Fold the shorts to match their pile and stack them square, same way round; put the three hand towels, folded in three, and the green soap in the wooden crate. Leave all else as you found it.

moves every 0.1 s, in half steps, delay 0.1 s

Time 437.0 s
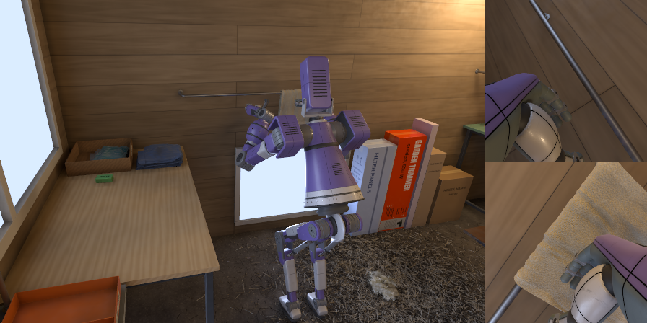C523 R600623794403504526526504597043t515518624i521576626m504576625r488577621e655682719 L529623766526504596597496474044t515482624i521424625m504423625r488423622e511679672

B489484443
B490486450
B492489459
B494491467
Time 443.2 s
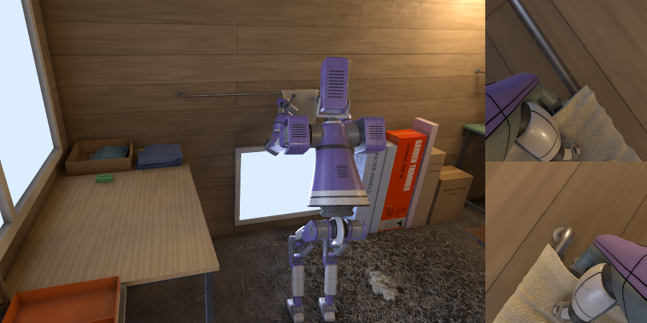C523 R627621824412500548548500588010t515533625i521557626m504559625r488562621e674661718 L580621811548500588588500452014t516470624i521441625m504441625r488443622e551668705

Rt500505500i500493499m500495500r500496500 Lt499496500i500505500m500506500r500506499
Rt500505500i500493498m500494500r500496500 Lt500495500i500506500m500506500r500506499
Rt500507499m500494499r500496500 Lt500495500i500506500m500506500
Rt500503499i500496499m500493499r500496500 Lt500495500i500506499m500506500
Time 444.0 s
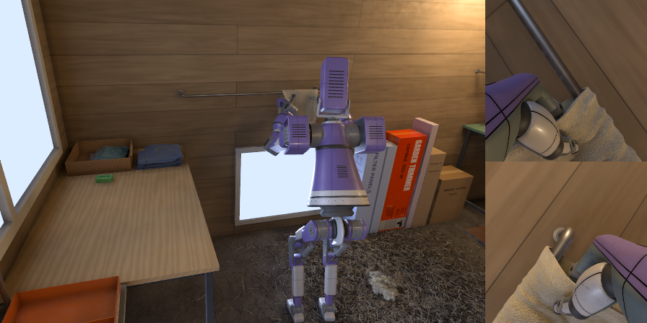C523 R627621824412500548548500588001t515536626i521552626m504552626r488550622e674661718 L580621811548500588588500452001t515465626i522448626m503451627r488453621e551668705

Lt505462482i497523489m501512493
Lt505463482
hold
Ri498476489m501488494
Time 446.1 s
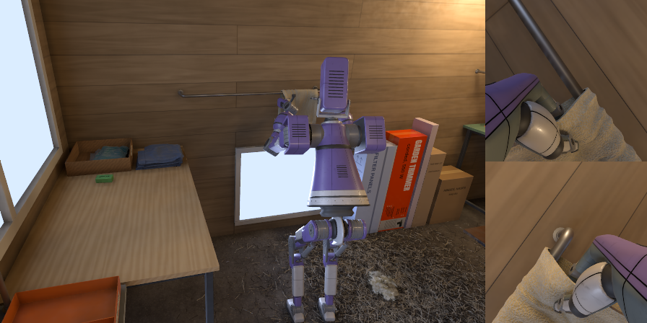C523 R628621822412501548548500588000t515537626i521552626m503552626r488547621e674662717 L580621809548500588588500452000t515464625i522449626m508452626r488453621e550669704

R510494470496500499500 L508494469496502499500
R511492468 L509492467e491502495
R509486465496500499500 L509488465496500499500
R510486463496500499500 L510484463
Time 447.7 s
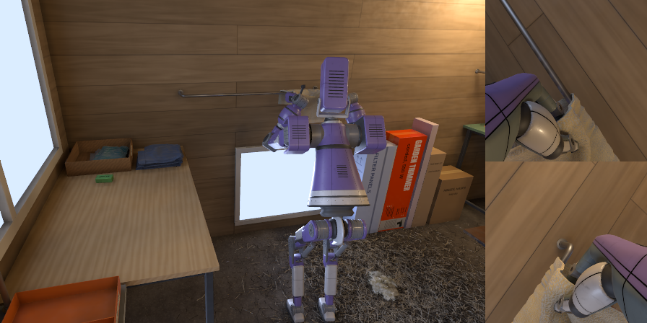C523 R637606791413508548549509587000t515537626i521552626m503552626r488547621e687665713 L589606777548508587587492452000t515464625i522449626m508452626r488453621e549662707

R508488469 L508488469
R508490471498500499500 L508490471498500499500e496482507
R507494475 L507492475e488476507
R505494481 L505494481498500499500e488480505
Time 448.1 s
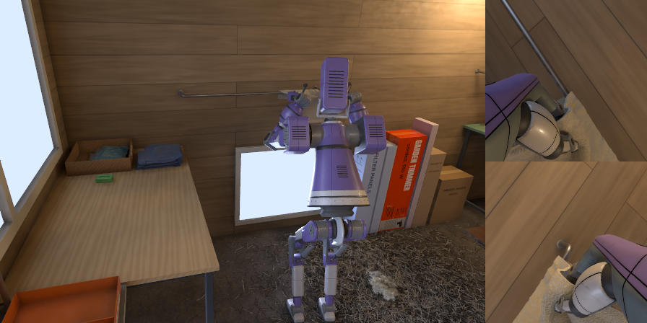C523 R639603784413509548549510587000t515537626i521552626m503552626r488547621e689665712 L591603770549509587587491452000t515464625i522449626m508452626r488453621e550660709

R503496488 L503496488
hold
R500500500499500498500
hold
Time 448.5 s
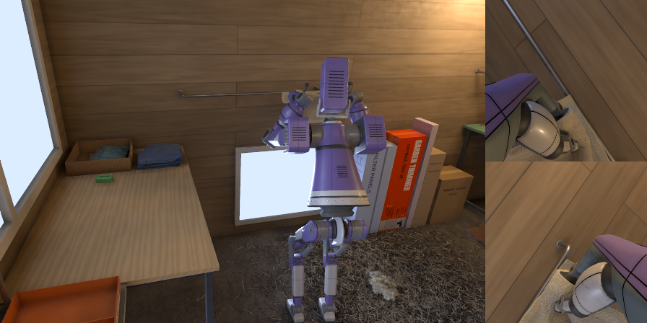C523 R640602781413509548549510587000t515537626i521552626m503552626r488547621e690665712 L592602767549509587587490452000t515464625i522449626m508452626r488453621e548658710

hold
hold
hold
hold
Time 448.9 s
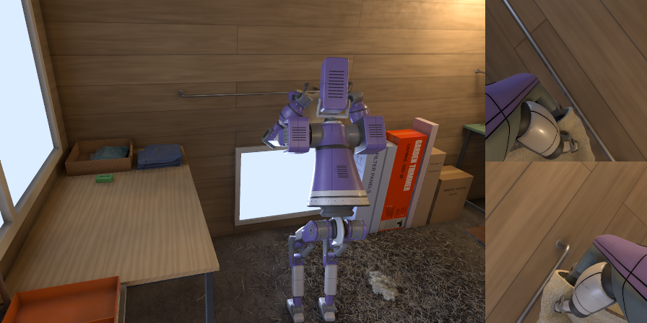C523 R640602781413510548549510587000t515537626i521552626m503552626r488547621e691664712 L592602767549509587587490452000t515464625i522449626m508452626r488453621e548658710

hold
hold
hold
B501500502
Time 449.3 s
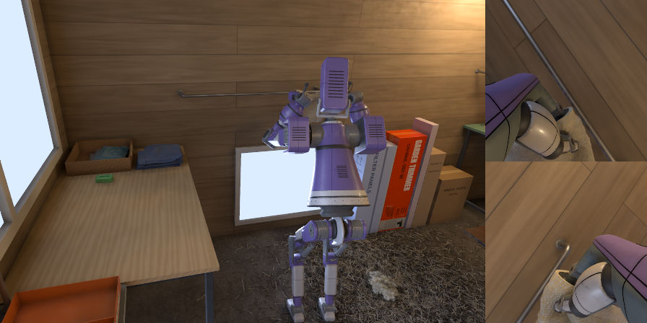C523 R640602781413510548549510587000t515537626i521552626m503552626r488547621e691664712 L592602767549509587587490452000t515464625i522449626m508452626r488453621e548658710

B502501507
B503501514
B504501520
B506502525
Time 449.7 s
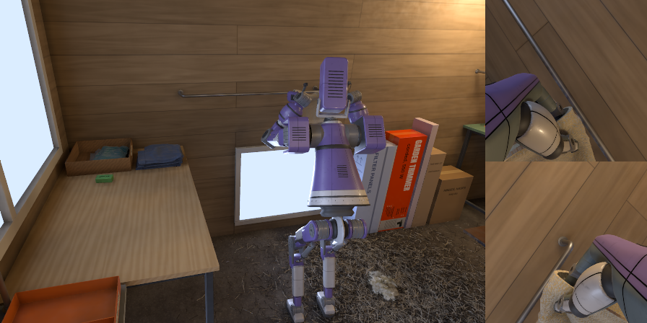C523 R636602782412510546547510588000t515537626i521552626m503552626r488547621e688664714 L589602767547509588588490454000t515464625i522449626m508452626r488453621e546658709

B507503531
B508503536
B510504543
B511504547
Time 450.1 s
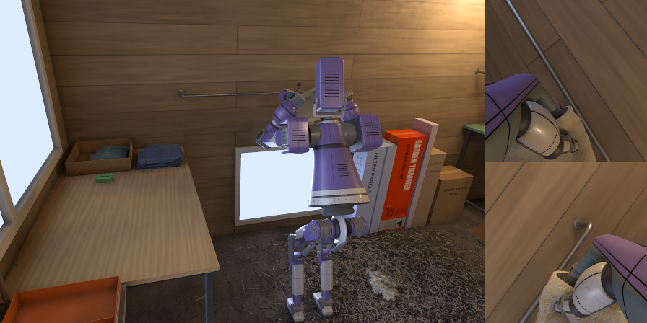C523 R620602786408510538539510592000t515537626i521552626m503552626r488547621e678664723 L574602767539509592592490462000t515464625i522449626m508452626r488453621e537658705

B512504552
B513505557
B513505561
B514506565
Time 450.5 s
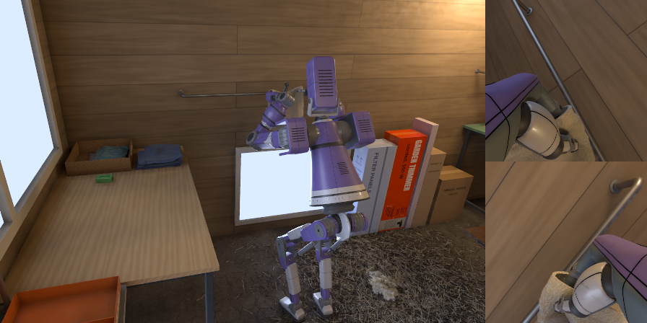C523 R592602789403510523524510597000t515537626i521552626m503551626r488547621e659664736 L550602763524509597597490477000t515464625i522449626m508452626r488453621e523658696

B516506569
R500500500 B517507572
B517507576
B517507579
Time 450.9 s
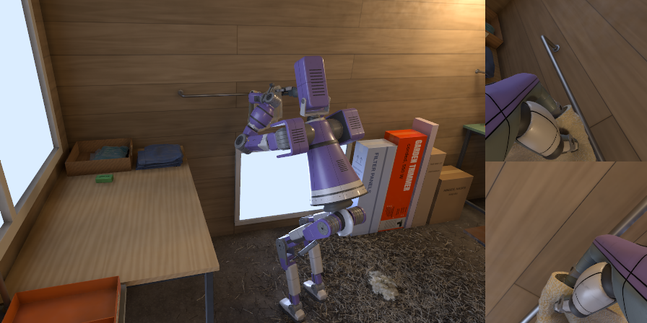C523 R555602787401510502503510599000t515537626i521552626m503551626r488547621e632664749 L519602752503509599599490497000t515464625i522448626m508452626r488453621e507658681

B518507580
B518507580
B518508582
B519508585
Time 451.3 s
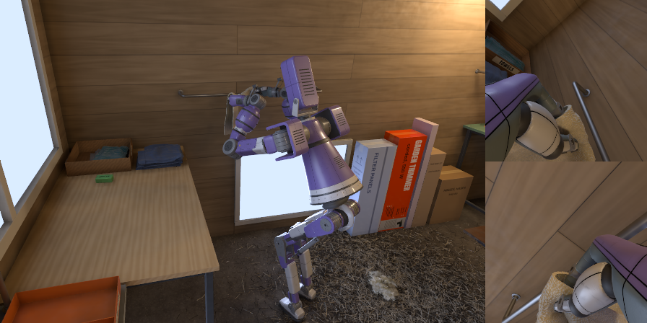C523 R513603774403510478479510597000t515537626i521552626m503551626r488547621e597664756 L487602732479509597597490522000t515464625i522448626m508452626r488453621e492658660

B519508583
B519508585
B519507584
B518507581
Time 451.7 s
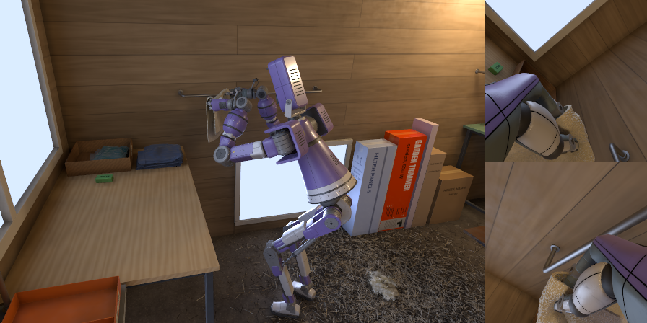C523 R473603750412510453454510588000t515538626i521552626m503552626r488547621e559664754 L458602702455509589588490546000t515464625i522448626m508452626r488453621e483658634

B518507580
B518508580
B517507579
B517507576
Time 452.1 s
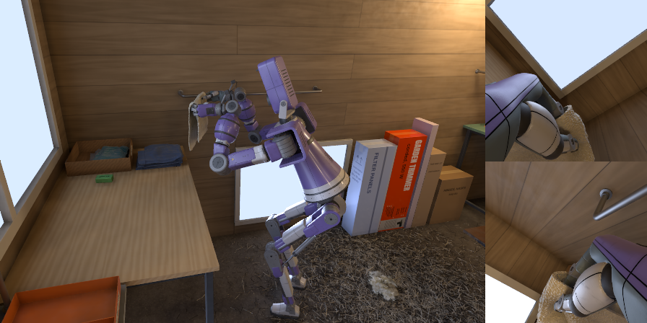C523 R443602718426510433434510574000t515538626i521552626m503551626r488547621e524664743 L440602668434509575574490567000t515464625i522448626m508452626r488453621e480658608

B516506571
B515506567
B514506564
B514505561
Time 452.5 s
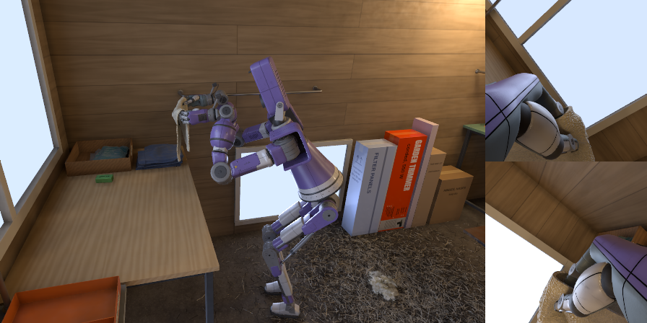C523 R422603683443510418419510558000t515538625i521552626m503551626r488547621e496664726 L431602634419509558557490581000t515464625i522448626m508452626r488453621e484658584

B513505556
B512504552
Lm497511494 B510504546
B509504542
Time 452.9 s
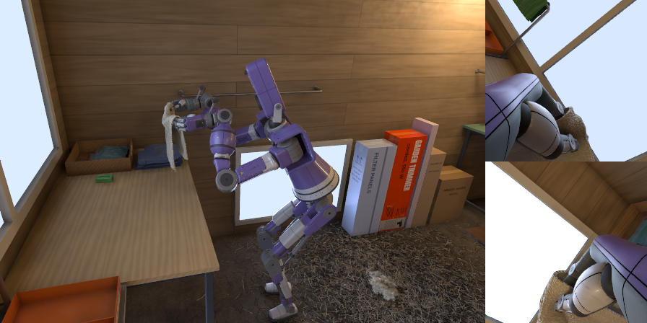C523 R411603650460510409409510541000t515538625i521551626m503551626r488547621e474664704 L429603603409509541540490591000t515464625i522448626m508452626r488453621e492658563

B508503536
B507502531
B506502526
B505502520
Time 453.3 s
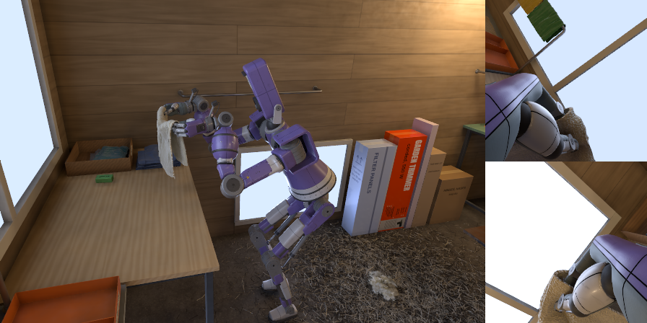C523 R409603633469510406406510532000t515538625i521551626m503551626r488547621e467664695 L431602588406509532531490594000t515464625i522448626m506452626r488453621e496658556

B503501513
B502500507
hold
hold
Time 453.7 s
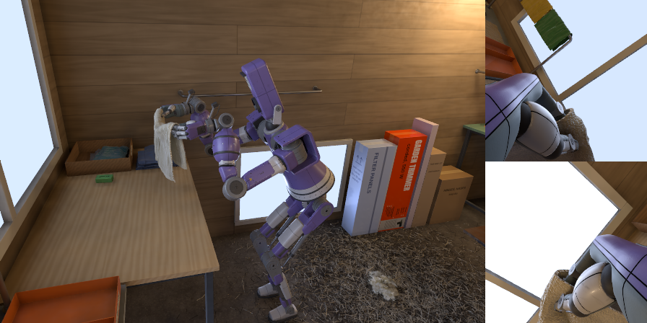C523 R408602625473510404404510528000t515538625i521551626m503551626r488547621e463664690 L432602581404509528527490596000t515464625i522448626m506452626r488453621e498658552

hold
hold
hold
R498502499 L498502499
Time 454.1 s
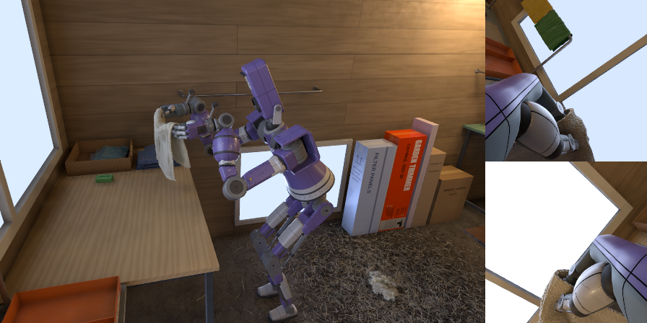C523 R408602625473510404404510528000t515538625i521551626m503551626r488547621e463664690 L432602581404509528527490596000t515464625i522448626m506452626r488453621e498658552

R491506495501502498500 L487506494501502498500
R479512492502502494500 L474512489502502494500
R472516488502504494500 L467518485504504493500
R468520487503504495500 L463520484503504495500
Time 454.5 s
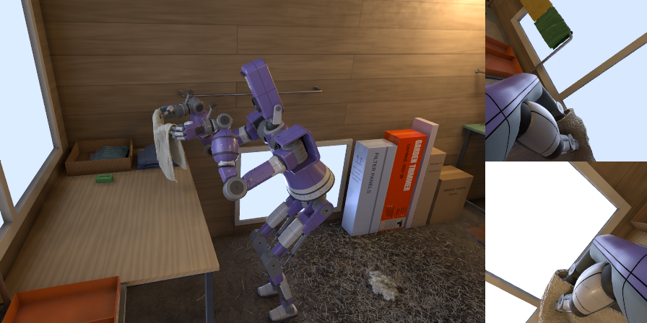C523 R405604624472511405405512529000t515538625i521551626m503551626r488547621e463664689 L429604580405511529528489595000t515464625i522448626m506452626r488453621e498658552

R464522486504504493500 L458522480502504492500
R462522486503506490500 L452522479503506490500e504498493
R457526484503506488500 L446524477505506491500e502496492
R455528482505506491500 L446526477505506491500e501498496
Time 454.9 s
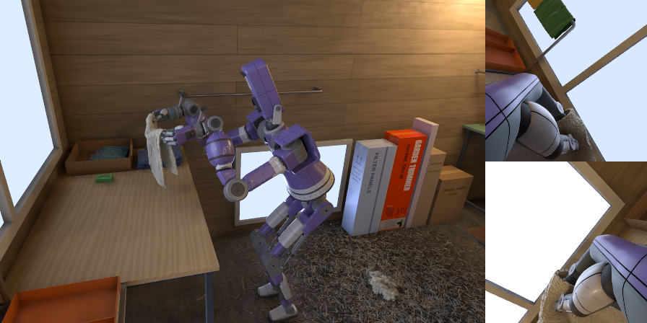C523 R398609621470515406407516533000t515538625i521551626m503551626r488547621e462663686 L420609576407516533531485594000t515464625i522448626m506452626r488453621e499659551

R453528481505508491500 L444528477505506491500e498496499
R453528481505508489500 L443528474503506488500
R451530483505508489500 L439530473503506488500
R449530480505506489500 L439530473505506489500
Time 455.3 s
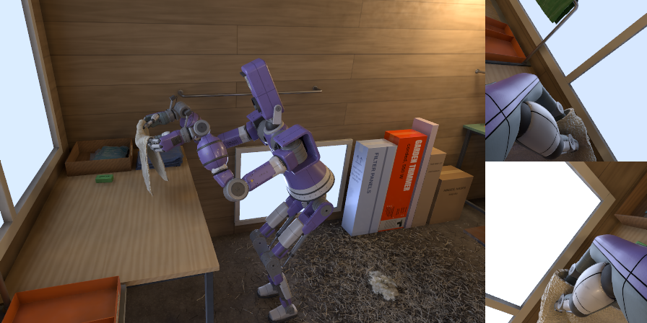C523 R387615617467521408410522538000t515538625i521551626m503551626r488547621e461660681 L407615571410522538534479592000t515464625i522448626m506452626r488453621e499658551

R449530482503506488500 L438530475505506489500
R453530481503508488500 L440528476505506489500
R455528482505508491500 L442528476505506491500e486472505
R455526482505506491500 L444528477503506490500e491464495
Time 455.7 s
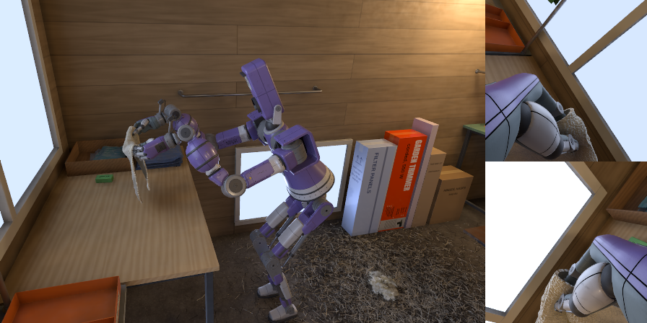C523 R376622613464527411414529543000t514538625i521551626m503551626r488547621e459656675 L394622566414528543536473589000t515464625i522449626m506452626r488453621e496655553

R457526484505506491500 L448526476503506490500e489458495
R460524485505506491500 L450522476503504490500e486458505
R464520486502506492500 L456520480502504492500
R468520487502506492500 L459518485504504493500
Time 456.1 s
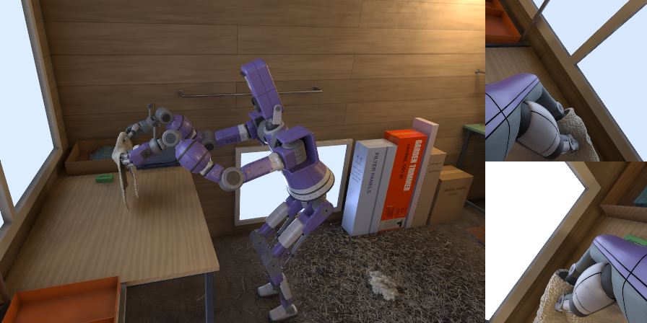C523 R366628609463533413418533547000t514538625i521551626m503551626r488547621e458650670 L382628561419533548538468587000t515464625i522449626m506452626r488453621e494646553

R472518490504506493500 L464516486504504493500
R475512491503504495500 L472514488502502494500
R487508494 L485508494
hold
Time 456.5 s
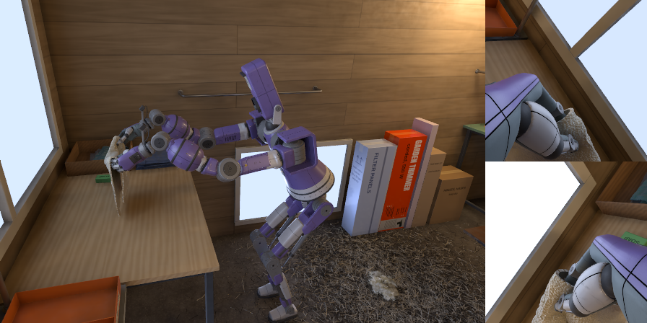C523 R360632607462536415422536551000t514538625i521551626m503551626r488547621e457643665 L374632557422536551539464585000t515464625i522449626m506452626r488453621e490638558

L500498500
hold
hold
hold
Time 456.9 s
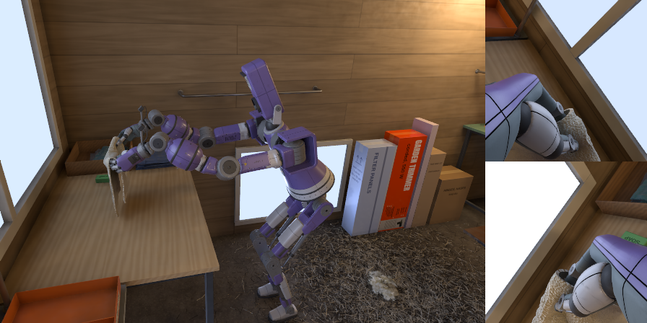C523 R359633606462536415422536551000t514538625i521551626m503551626r488547621e457643664 L374632557422536551538464585000t515464625i522449626m506452626r488453621e490638558

hold
hold
hold
R505514503 L506514502
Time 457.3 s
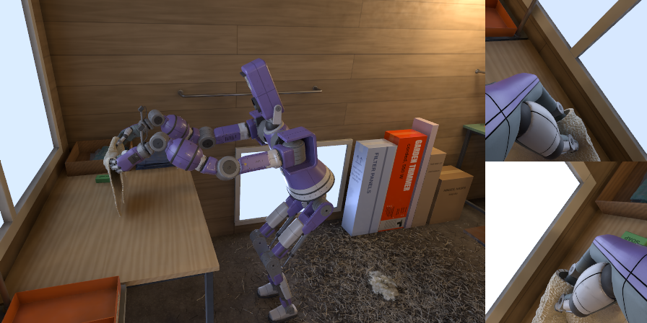C523 R359633606461537415422536551000t514538625i521551626m503551626r488547621e457643664 L374632557422536551538464585000t515464625i522449626m506452626r488453621e490638558

R513528506 L514528504
R529534508501500496500 L529536508501500496500
R544534512502500492500 L546536512503502490500
R557536517504500486500e510546532 L558536515504502485500
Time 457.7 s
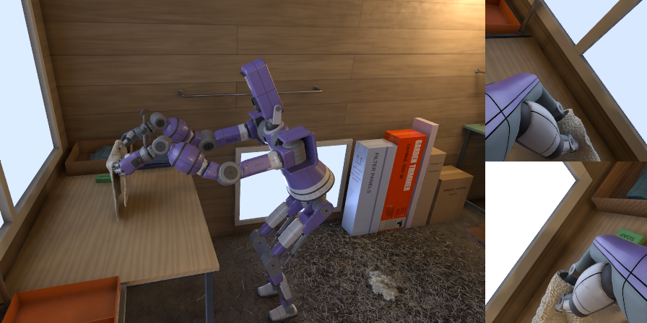C523 R363638608462537415422537551000t514538625i521551626m503551626r488547621e458650667 L377638558422537551538463585000t515464625i522449626m506452626r488453621e492645556

R565540519506500479500 L566538517505500481500
R566544517507500475500 L565544519508500477500e523532477
R564552517507500473500 L563552519509500473500
R560562516507500473500 L560562516508502471500
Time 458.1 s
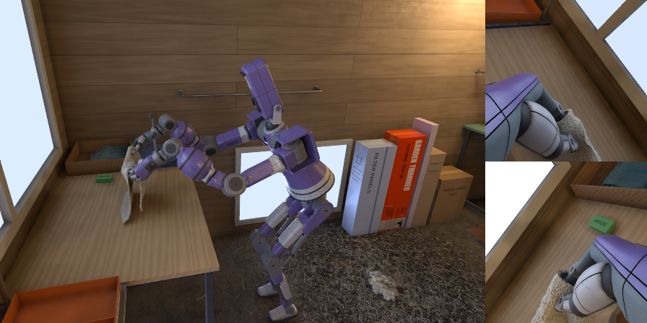C523 R376647612467545417428545553000t514538625i521551626m503551626r488547621e461659673 L391646562428545553533455583000t514464625i522449626m506452626r488453621e497654550

R556568515507498473500 L557568517507502473500
R557574517508498471500 L557574517507500473500
R563576519508500471500 L562576516508500471500
R566572517507500473500e522536520 L566572517510502472500
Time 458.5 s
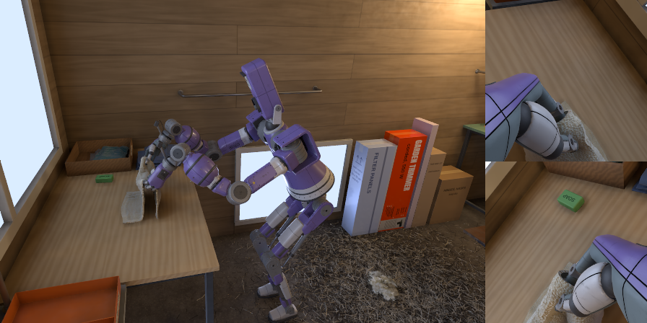C523 R390662615477555420439556556000t514538625i521551626m503551626r488547621e464667676 L404662566438556555522445580000t514464625i522449626m506452626r488453621e502662548

R568570518507498473500 L570570518509502473500e530534489
R571568521509498473500 L573568521507500475500e534536488
R573564521509500475500 L573564521506500477500
R571556521506500479500e529534531 L571558521506502479500
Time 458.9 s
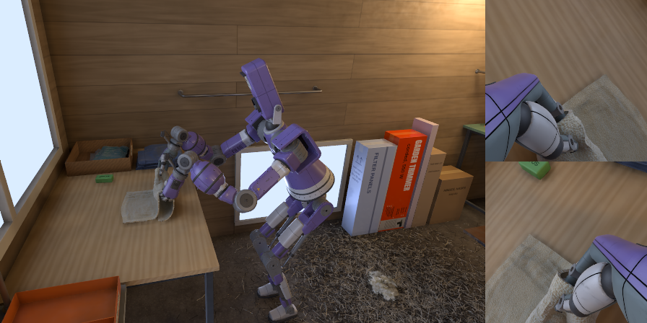C523 R405678620489563423450563559000t514538625i521551626m503551626r488547621e470676680 L420677570450563559511437577000t514464625i522449626m506452626r488453621e510671546

R569550520505498483500e522518551 L567550520505502481500
R565544519504498485500e517508562 L566544517504500485500e539518479
R560536516503500488500e513500559 L559534518503500488500e538502465
R548528513502500492500e509496550 L546528512503500490500e532496467
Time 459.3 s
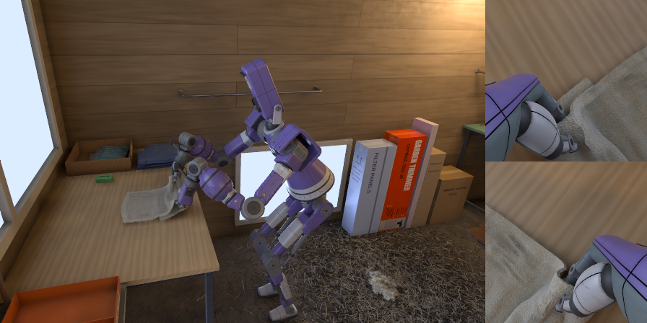C523 R421689624498567426459567562000t514538625i521551626m503551626r488547621e475681690 L435689575458567562502433574000t514464625i522449626m506452626r488453621e518677544

R535522509502498494500e506496539 L535522509e524502481
R517512505e503496519 L519512505
R506504502501500498500e500498506 L506504502501502498500
R500500500501500498500
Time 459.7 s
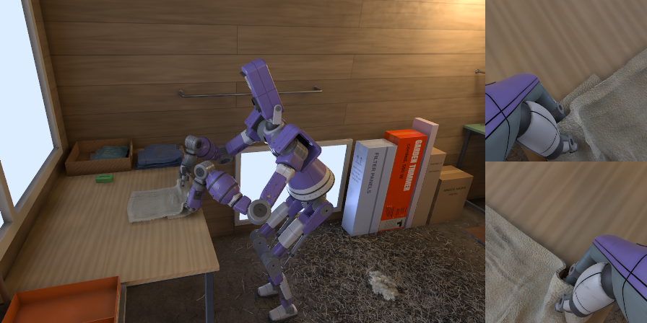C523 R429694627500568427461568562000t514538625i521551626m503552626r488547621e477681699 L443694577461568562499432574000t514464625i522449626m506452626r488453621e524678539

hold
hold
hold
R501498498t505535482i498479490m502489494r500501500 L499498502t505466483i497521490m499510493r500499501
Rt503520491i499492496m501499497r499509501e494492507 L501498504t503480492i499508496m499500497r499492501
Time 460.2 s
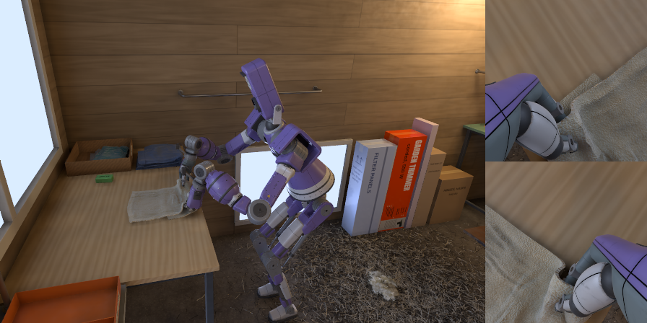C523 R429694627501568427462568563000t514538625i521551626m503552626r488547621e477680699 L443694577462568563500432573000t514464625i522449626m506452626r488453621e523677539

R503498497t501497498i500511501m500511500r499516501e493486513 L501498504t502502499i500489501m498487500r500486501
Rt500486499i500513499m499516499r500520501e493488511 L499498504t501512499i499486499m499484500r500483500
R503498497t501483500i500518499m499516500r501512500e494490509 L499498504t501515500i499482499m499486499r501489500
R501496496i500513499r501509499e494488509 L501498504m499488499r500491499
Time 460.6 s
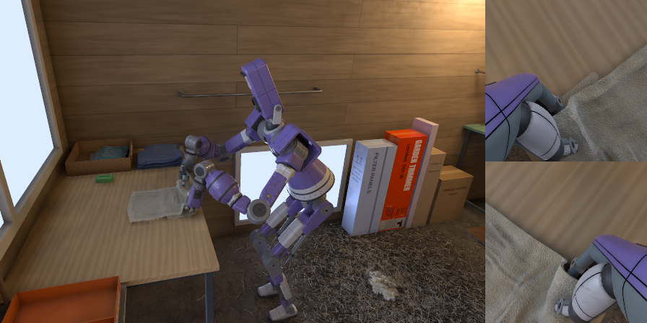C523 R430693626501568427462568563016t515532624i521561626m504564625r487565623e476678700 L443693578462568563499432573015t515469624i521439626m505438626r487437622e523677540

R501496496t500495500i500507500m500503500r500504499e494488507 L501496504t500505500i500494500m499494500r500494500
R503498497i500501500e494490507 Lt500501500e498490491
R503498497 L499498504r500498500
L499496502e499488489
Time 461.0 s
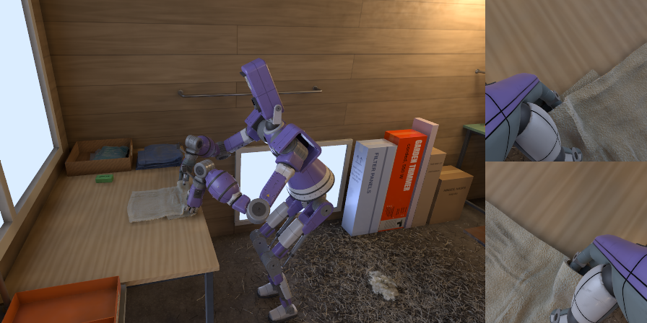C523 R430693625501568427462568563032t515523624i521571625m504570625r487570621e474676702 L443693579462568562499432574032t515477624i521430625m504430625r487430622e522677539

R498498508 L503498495e504490486
R495500517 L505500483e510494486
R493500525 L507500475
R492500529 L508500469
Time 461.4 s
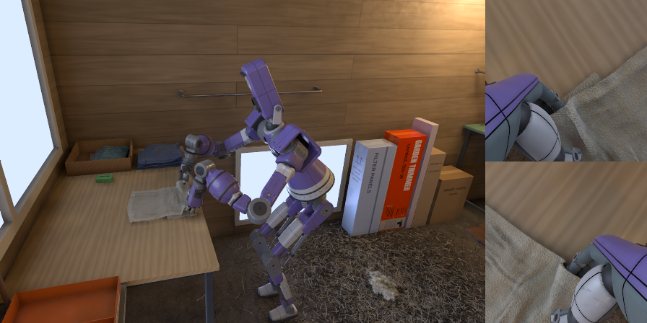C523 R430692627501568427462568563032t515523624i521570625m504570625r487570621e474676703 L444692577462568563500432573032t515477624i521430625m504430625r487430622e523675537

R492500531 L509500467
R491500533 L511500468
R491498535 L509498465
R489494532 L509496467
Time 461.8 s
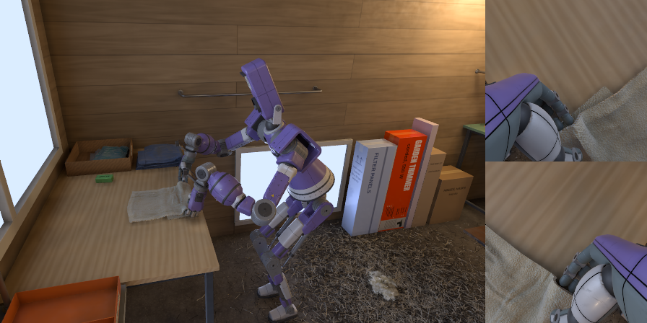C523 R428692635501568427462568563032t515523624i521570625m504570625r487570621e476675709 L446692570462568563500432573032t515477624i521430625m504430625r487430622e527674533

R490492530 L508492469
R493488527 L507488473
R494486523 L506486477
R495488517 L507486483
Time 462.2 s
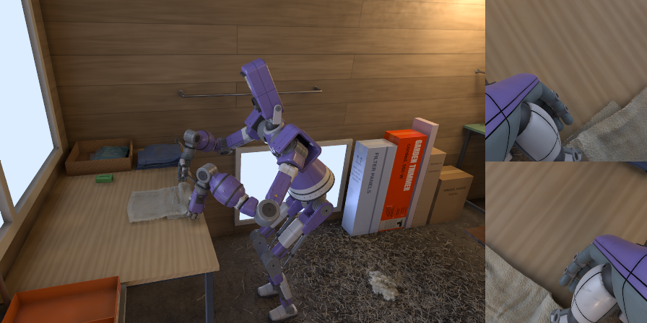C523 R426690641501568427462568563032t515523624i521570625m504570625r487570621e477673713 L448690563462568563500432573032t515477624i521430625m504430625r487430622e531672530

R497494510 L505492491
R499498504 L501498496
hold
hold
R499498498501496502500t500497500i500503500m500503500r500503500 L496498501498502499500t500503500i500497500m500497500r500496500
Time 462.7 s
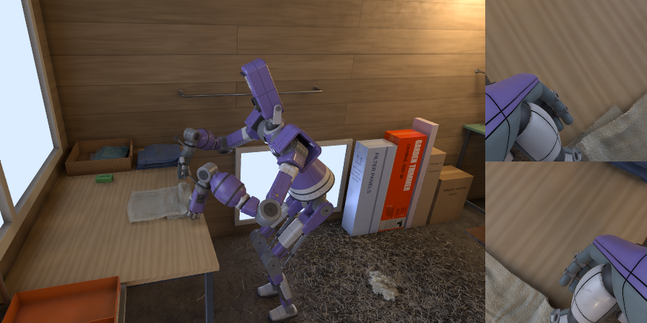C523 R425689643501568427462568563032t515523624i521570625m504570625r487570621e477672715 L449689561462568563500432573032t515477624i521430625m504430625r487430622e532671529

R497494497503494503500t500491500i500509500m500509500r500509500 L494494500496506501500t500508500i500491500m500491500r500491500
R493492494503492503500t500486500i500513500m500514500r500513500 L494492500494510500500t500513500i500486500m500486500r500487500
R493492494505488505500t500489500r500511500 L492492500494512500500t500511500r500489500
R493490494507486506500 L489490501493514502500i500494500r500494500
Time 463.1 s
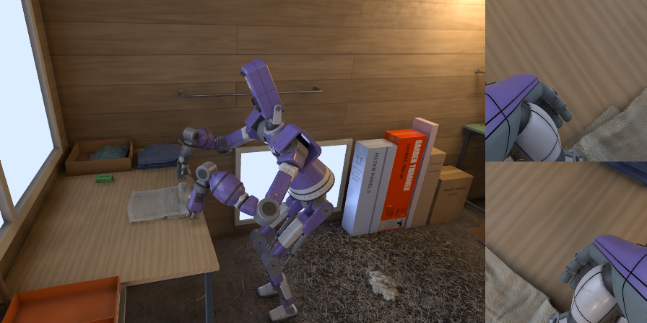C523 R425688642503569428458566562048t515516624i521579625m504578625r487579622e476671714 L448688561465570562503434575047t515484624i521422625m504422626r487421622e530670529

R491490494507486506500i500502500 L489488503491514502500
R489490493507484506500 L489490503489516501500
R490488491509482506500 L487490503489518501500
R490488489509482506500 L487490503489518503500
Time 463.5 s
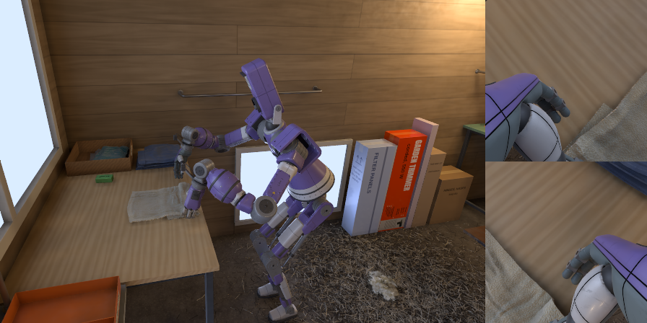C523 R423686641508573432448561560060t515509624i521584625m504584625r487585622e474669712 L446686562471574561512440579060t515490624i521416625m504416625r487416622e527668529

R489488489508480508500 L484488504489520503500
R489490489510478509500 L482488504487522503500
R487490488512476509500 L482490504485524502500
R487490486511476511500 L482492506485524502500
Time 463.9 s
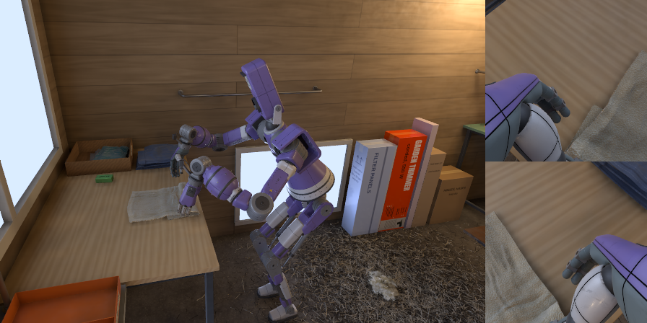C523 R421684639513579440435553555060t515509624i521584625m504584625r487585622e470666709 L443684562479579558526447581060t515490624i521416625m504416625r487416622e523665530

R488490484511474511500 L481492507485526502500
R488492484511474511500 L481490507484526504500
R488494482511472511500 L480492507482526504500
R488496482513472512500 L479496509483528502500
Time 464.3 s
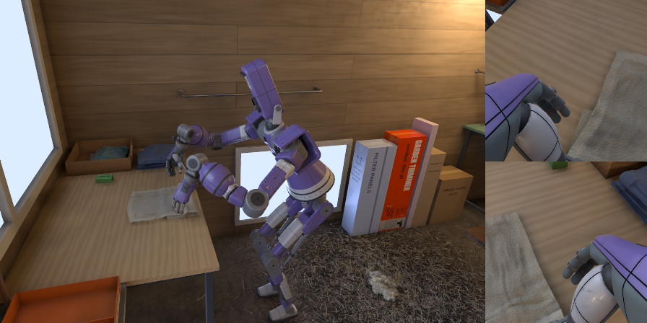C523 R418682636517585450422543545060t515509624i521584625m504584625r487585622e467663706 L439682564488585551542457580060t515490624i521416625m504416625r487416622e519662531

R486496482513472512500e487482488 L479498509485528502500e482480504
R487498480511472511500e487482488 L478500511482528504500
R487502478511472511500 L478500511482528504500
R486504476513472512500 L476504514482528504500
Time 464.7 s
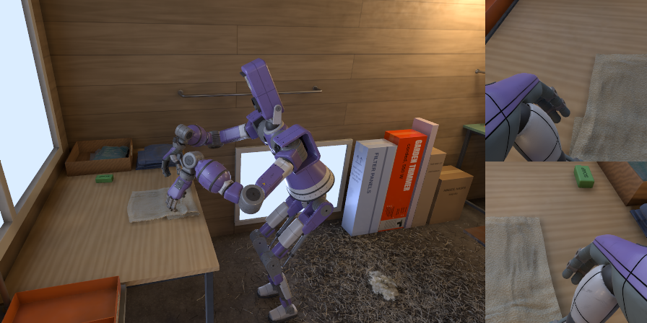C523 R415681632519591463410531530060t515509624i521584625m504584625r487585622e464659703 L434682565497591541560469574060t515490624i521416625m504416625r487416622e514658532

R486506474513472512500 L473506516484528504500
R487510470513472512500 L473508518484528504500
R487510470511474511500 L475512518483528502500
R487512472511472511500 L475512518483528502500
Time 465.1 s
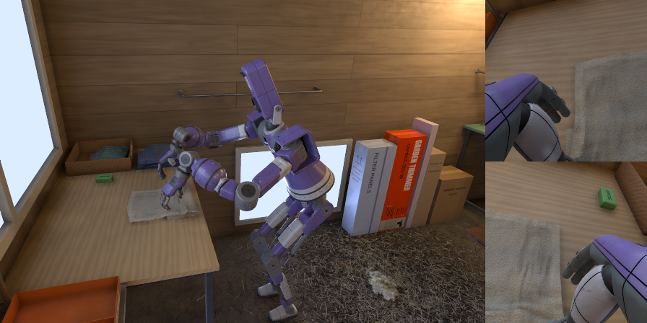C523 R412683627518596477403521512060t515509624i521584625m504584625r487585622e462658698 L429683568502596530575479562060t515490624i521416625m504416625r487416622e510656535

R490514475511472511500 L476512519484526504500
R490514477513474512500 L479516517484528504500
R492516477511474511500 L482516514484528504500
R494518482512474509500 L484516512485526502500
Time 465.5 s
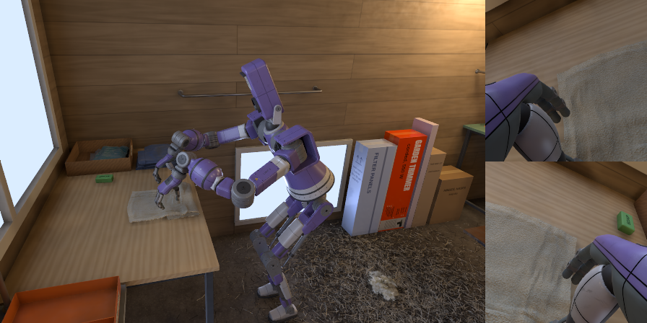C523 R410686622513599489401512493060t515509624i521584625m504584625r487585622e461657694 L424686571505599516587488547060t515490624i521416625m504416625r487416622e507655538

R497516487512476509500 L489516510485522502500
R498514491508480508500 L494516507487520503500
R499516496506484508500 L497516503491516502500
R499518498 L498516501496510501500
